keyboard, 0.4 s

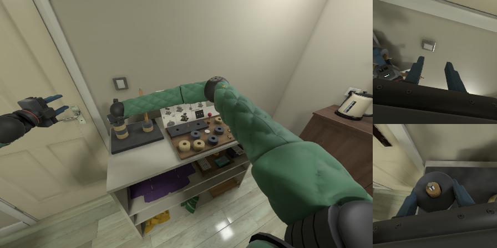R -451 451 688, -50 67 55, 74 0 67, 63. L -564 242 519, 6 0 100, 0 -100 0, 44. Base. Head -22 34. Camera 1462, 0 57 82, 100 -1 0

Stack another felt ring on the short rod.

R> z23
